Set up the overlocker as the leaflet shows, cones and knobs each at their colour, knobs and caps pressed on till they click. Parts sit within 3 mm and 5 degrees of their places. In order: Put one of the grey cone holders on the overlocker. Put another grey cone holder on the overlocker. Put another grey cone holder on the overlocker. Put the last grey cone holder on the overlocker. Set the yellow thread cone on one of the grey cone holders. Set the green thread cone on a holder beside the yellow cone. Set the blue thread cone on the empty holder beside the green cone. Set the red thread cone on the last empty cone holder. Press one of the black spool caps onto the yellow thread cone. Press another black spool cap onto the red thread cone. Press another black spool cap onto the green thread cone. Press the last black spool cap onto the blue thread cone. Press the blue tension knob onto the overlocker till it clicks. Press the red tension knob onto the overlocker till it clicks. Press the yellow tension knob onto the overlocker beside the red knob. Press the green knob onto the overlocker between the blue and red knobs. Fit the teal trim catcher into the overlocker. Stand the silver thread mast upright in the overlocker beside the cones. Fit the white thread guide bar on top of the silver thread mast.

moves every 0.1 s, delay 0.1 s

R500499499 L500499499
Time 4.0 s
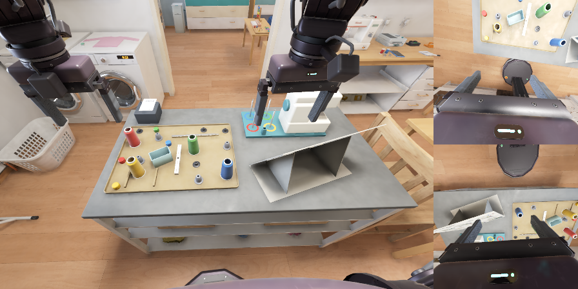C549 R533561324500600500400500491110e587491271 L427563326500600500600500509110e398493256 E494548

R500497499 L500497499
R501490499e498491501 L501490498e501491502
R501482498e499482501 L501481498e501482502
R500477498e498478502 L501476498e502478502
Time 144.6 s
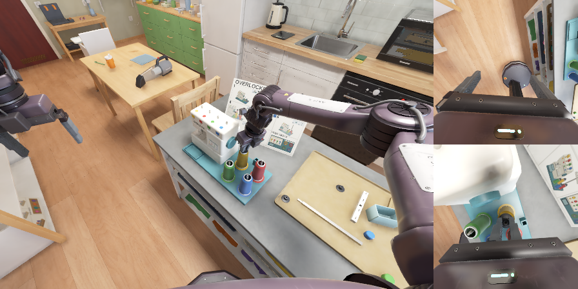C549 R527647375490598518587500550014e581555310 L391585326501600496592501538110e388501253 E494548

hold
hold
R501499498
hold
hold
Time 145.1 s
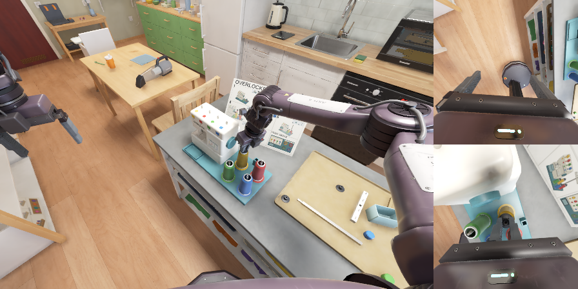C549 R527647376490598518587500550014e581555310 L391585326501600496592501538110e388501253 E494548

hold
R501499499
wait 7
R501499499500500500511
hold
hold
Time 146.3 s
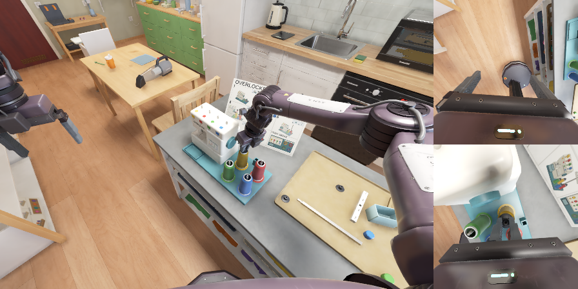C549 R527647376490598518587500550014e581555310 L391585326501600496592501538110e388501253 E494548

hold
R501498498
R501488498
R503477499
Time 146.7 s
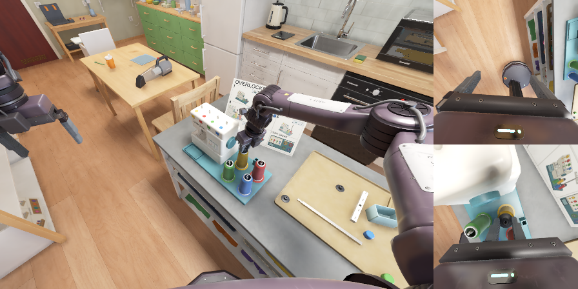C549 R527646376490598518587500550025e581555310 L391585326501600496592501538110e388501253 E494548

R516476495500505500500
R533483490500511500503
R545494487500514500500
R551504486500516500500
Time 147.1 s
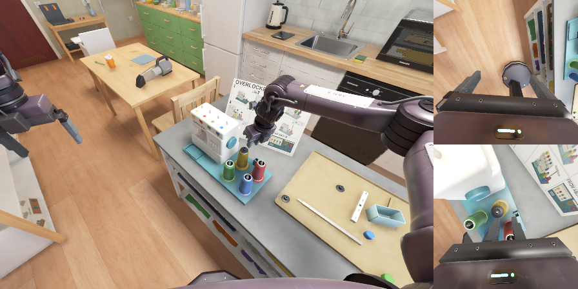C549 R537637373492598519592500540025e588552307 L391585326501600496592501538110e388501253 E494548

R552509486500517501500
R552510486500517501500
R551510485500516500500
R551510485500516499500
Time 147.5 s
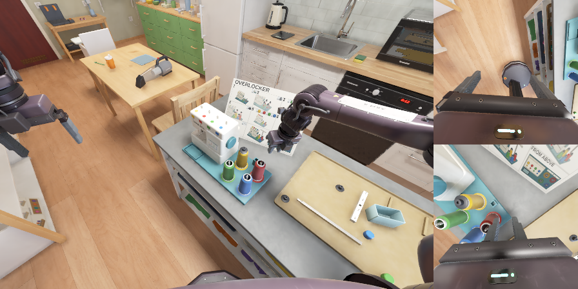C549 R559641367496598521599501515028e602553297 L390585326501600496592501538110e388501253 E494548

R551509485500517500500
R551510485500517500500e517500479
R551510485500517500500e515500479
R551509486500516500500e513502480
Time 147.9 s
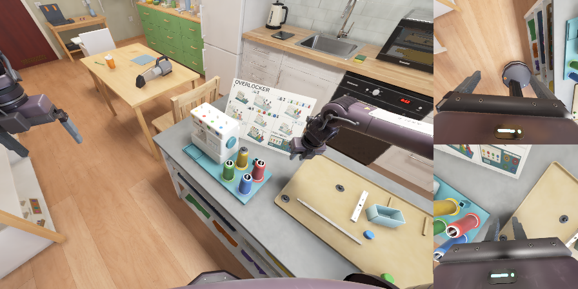C549 R582646361502598521599500489028e612554285 L390584326501600496592501538110e388501254 E494548

R551509485500516500500e511501482
R551510484500517500500
R551509485500517500500
R550509485500516500500
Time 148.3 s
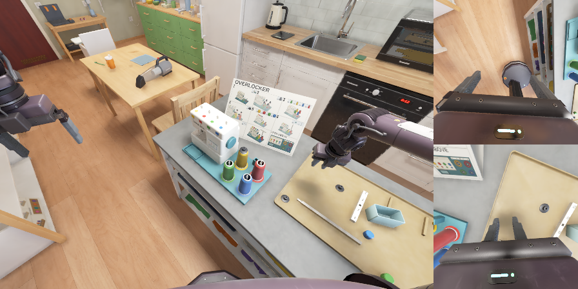C549 R605651355507598519593501464028e618555275 L390585326500600496592501538110e387501254 E494548

R550510485500516500500
R549512485500517499500
R545518486500515499500
R539524488500513500500
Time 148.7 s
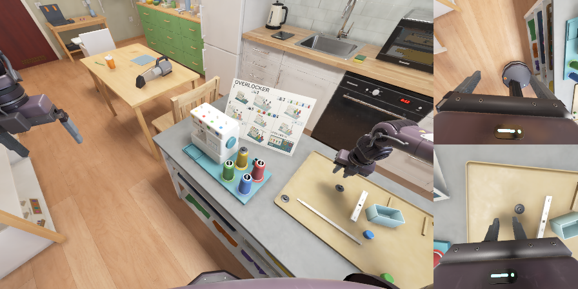C549 R627656349512598517581500442028e620556270 L390585326500600496592501538110e387501254 E494548

R524524492500508500500
R509521496
R501512498500501499500
hold
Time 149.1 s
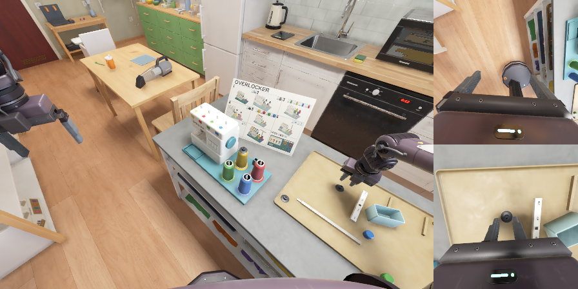C549 R636667346513598515575500434028e619559271 L390585326500600496592501538110e387501254 E494548

R499498499501500500500
hold
hold
hold
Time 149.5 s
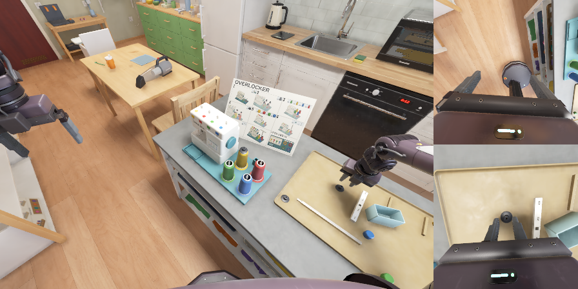C549 R636667346513598516575501434028e619559271 L390585326500600496592501538110e387501254 E494548

hold
R498499499
R497499499
hold
hold
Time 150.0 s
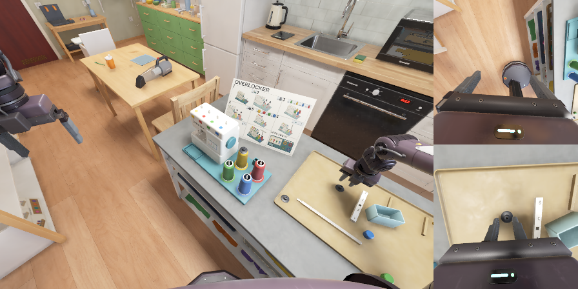C549 R636667346513598516575501434028e619559271 L390585326500600496592501538110e387501254 E494548

R500506498
R500513497
R499518497
R499519499
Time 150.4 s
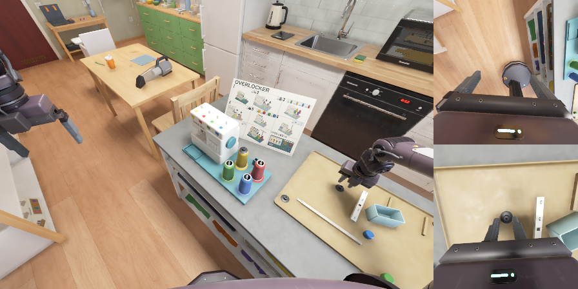C549 R636670345513598516575500434028e619560272 L390585326500600496592501538110e387501254 E494548

R500516498
R499511498e495504510
R499505499
hold
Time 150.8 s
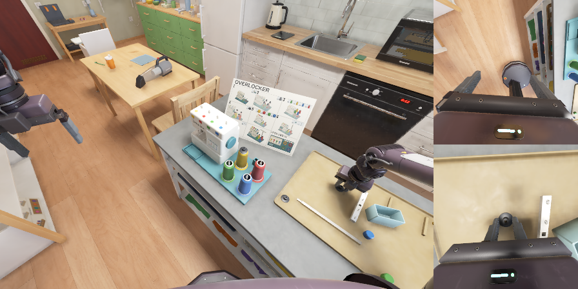C549 R636678345513598515575500434028e617563275 L390585326500600496592501538110e387501254 E494548

hold
R500499499500500499471
hold
R499499499500500500500
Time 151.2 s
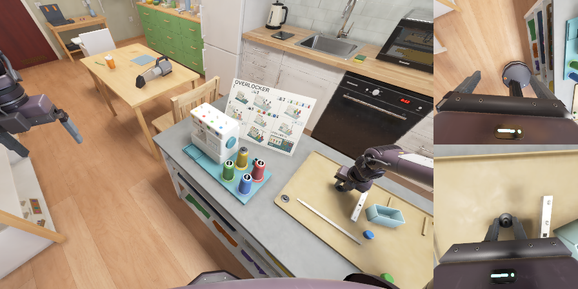C549 R636678345514598516575500434028e617563276 L390584326500600496592501538110e387501254 E494548

hold
hold
hold
hold
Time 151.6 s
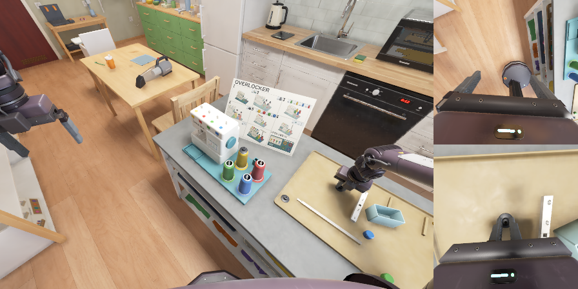C549 R636678345514598516575500434015e617563276 L390585326500600496592501538110e387501254 E494548

hold
R499488499
R497476499500499500500
R492464500500498500500
R485457501500496500500
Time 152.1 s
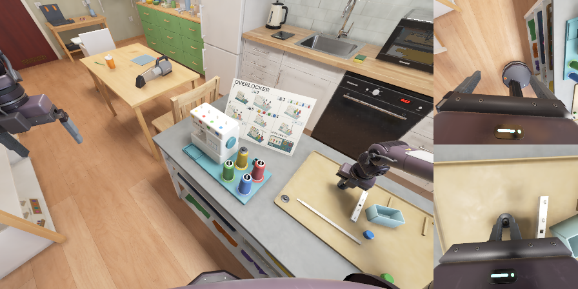C549 R635671345514598516575500434015e618561273 L390585326500600496592501538110e387501254 E494548

R474458502500492500500
R464464504499489500500
R456475506499487500500
R451484507500486500500
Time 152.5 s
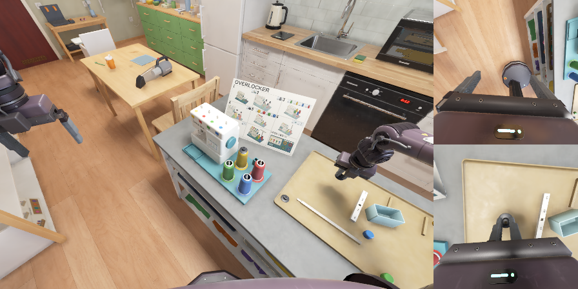C549 R622655348512598518584500445015e621555268 L390584326500600496592501538110e387501254 E494548

R449488507500485500500
R449488506500485500500
R448488506500484500500
R448488506500484500500e490496522
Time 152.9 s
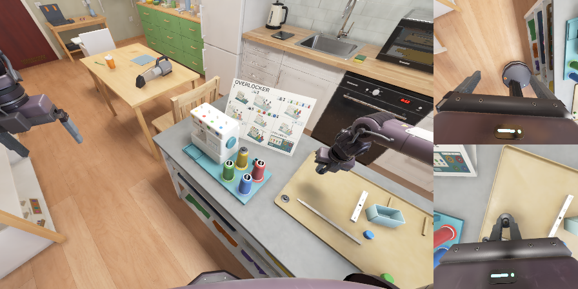C549 R600649350508598520594500466015e620555271 L390585326500600496592501538110e388501254 E494548

R449489506500485501500
R449489507500485501500
R449489506500485500500
R449489506500485500500
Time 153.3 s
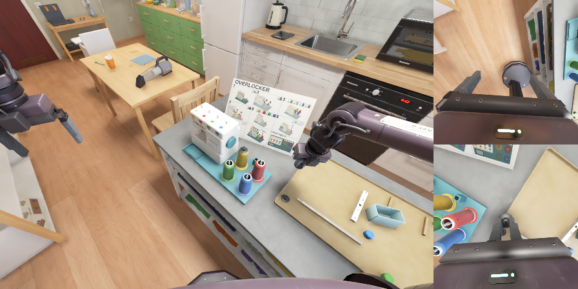C549 R577645354502598521599500489015e616553280 L390584326500600496592501538110e388501254 E494548

R449489506500485500500
R450489506500485500500
R453492505500485500500
R457496505500487500500
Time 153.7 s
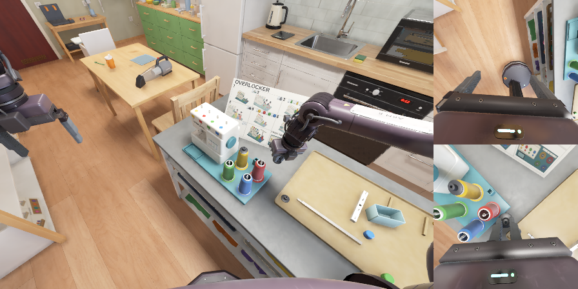C549 R555640357498598521599500512015e608553291 L391584326500600496592501538110e388501254 E494548

R468502503500491501500
R481507501500494501500
R492505500
hold
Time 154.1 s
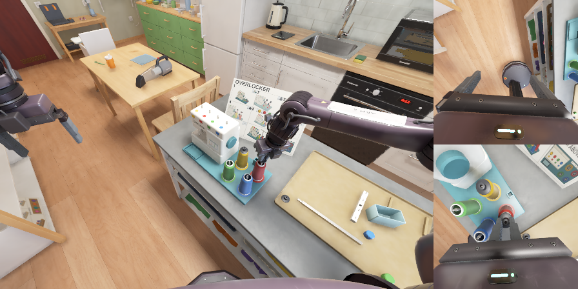C549 R543642359495598520597500525015e601554298 L391584326501600496592501538110e388500253 E494548

hold
R501500499
hold
R501501499
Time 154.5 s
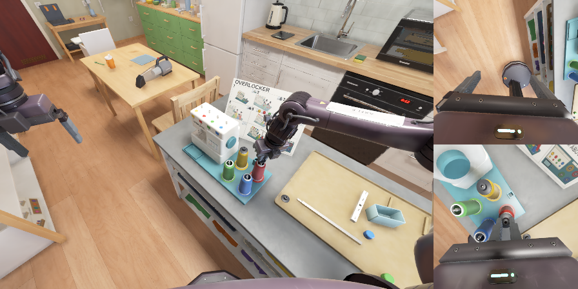C549 R543642359494598520597500525015e600554298 L391584326500600496592501538110e388501253 E494548

R502503498
R502503498
R502503498e498497502
R502503499e496499503
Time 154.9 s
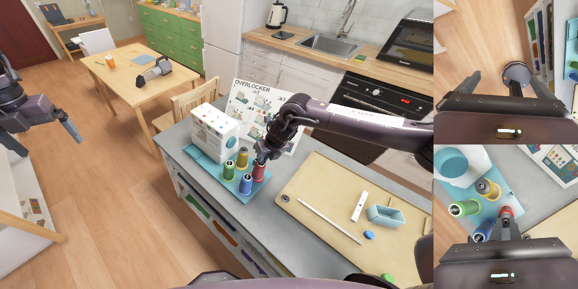C549 R543643359494598520597500525015e601555298 L391584326500600496592501538110e388501253 E494548

R500503499e496502503
R500504499
R500503499
R501501499
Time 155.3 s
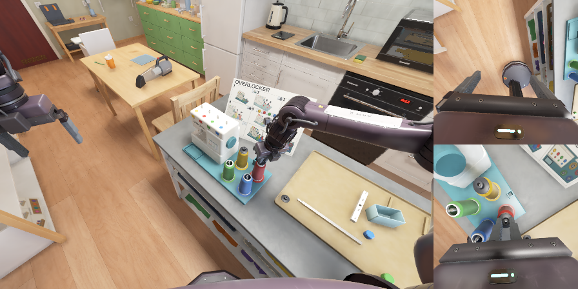C549 R543645359494598520597500525015e600555298 L391585326501600496592501538110e388501253 E494548

hold
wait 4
R501500498
R502500498
R501500498500499499500
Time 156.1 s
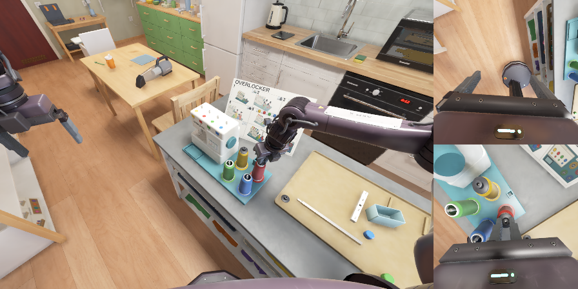C549 R543646359494598520597501525015e601555298 L391584326500600496592501538110e388501253 E494548

hold
R501499499500500500500
R501500499
R501503499
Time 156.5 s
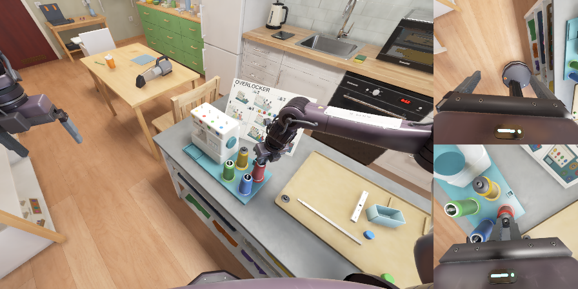C549 R544646359495598520597500526015e601555298 L391585326501600496592501538110e388501253 E494548

R501507499
R502509499
R502511498
hold
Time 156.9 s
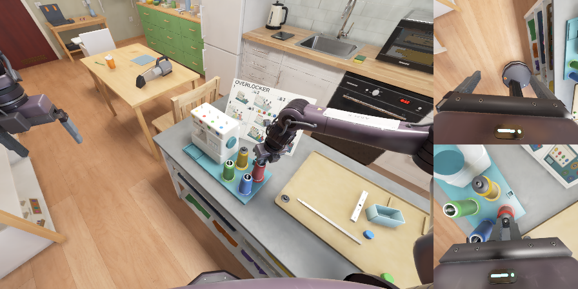C549 R544647360494598521597500526015e601556299 L391585326501600496592501538110e388501254 E494548

R502510498
R502504498
R502498498
R502496498
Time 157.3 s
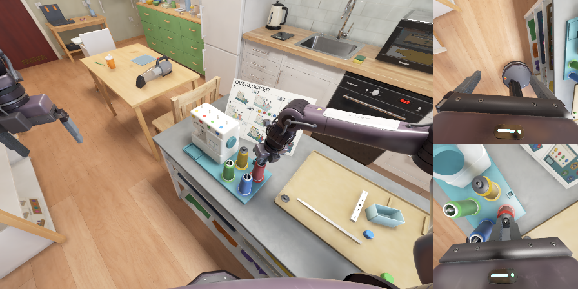C549 R543647359494598521597500526015e601556299 L391585327501600496592501538110e388501254 E494548

hold
hold
hold
hold
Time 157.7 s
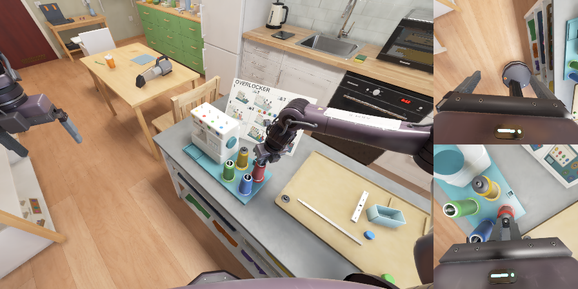C549 R544647358494598520597500526015e601556298 L391584326501600496592501538110e388500253 E494548

hold
R501499498
hold
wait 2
R501499499
